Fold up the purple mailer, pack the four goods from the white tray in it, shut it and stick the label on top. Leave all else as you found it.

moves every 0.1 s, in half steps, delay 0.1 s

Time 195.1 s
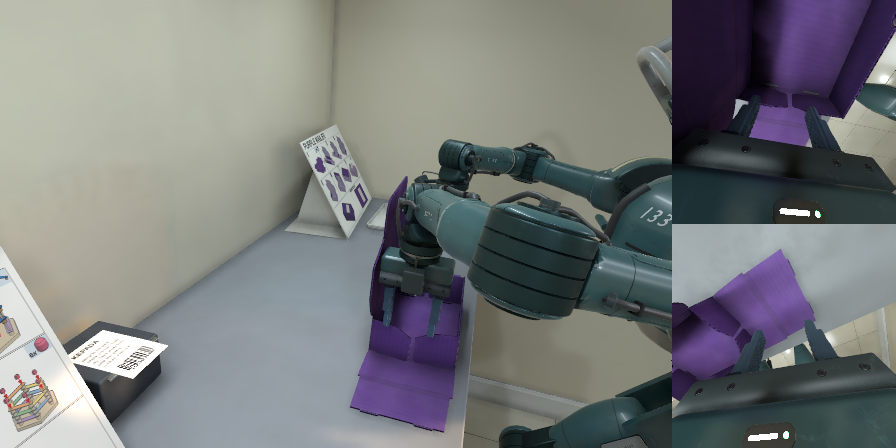C521 R569602488500600500553500585056e628559530 L538607411498600502594503467063e545540336

R498514548502462499500e525498509
R497508524500480500500
R497506508
hold
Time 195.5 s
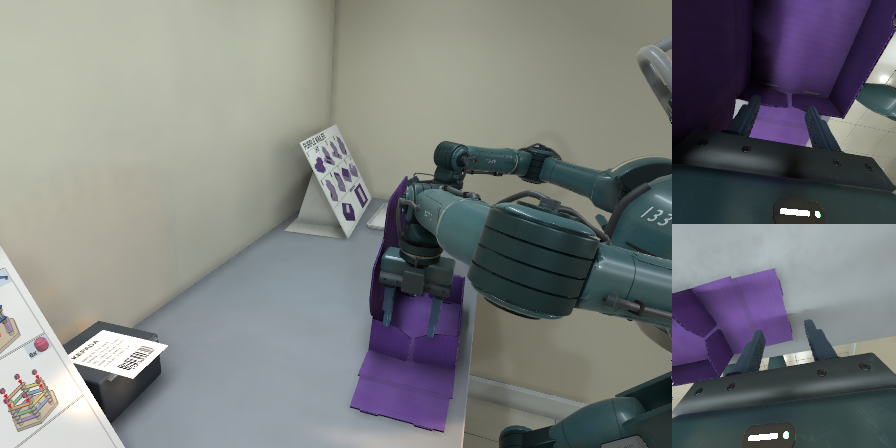C521 R570604497500600500532500595056e635560532 L538607411498600502594503467063e545540336

R497502499502500499500
hold
R496508502500500500460
R496528514500500500460
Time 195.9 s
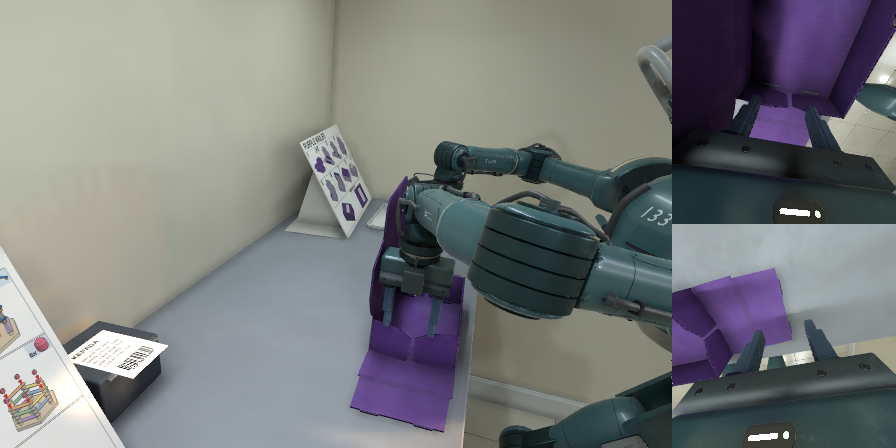C521 R570604497500600501532500595056e634560532 L538607411498600502594503467063e545540336

R496550527499500498460
R496564531499500498460
R496566527500498500466
R496558514
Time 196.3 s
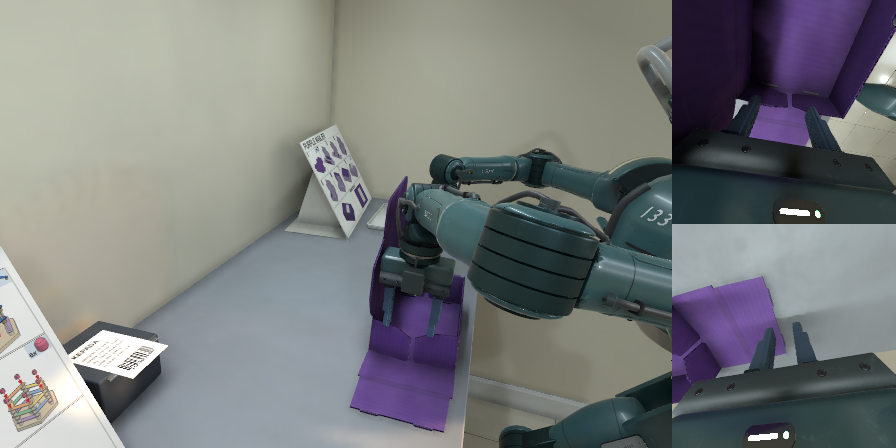C521 R569616502500600500532500595016e637564533 L538607411498600502594503467063e545540336

R495544503500500500500
R494526492
R493512486
R493506483
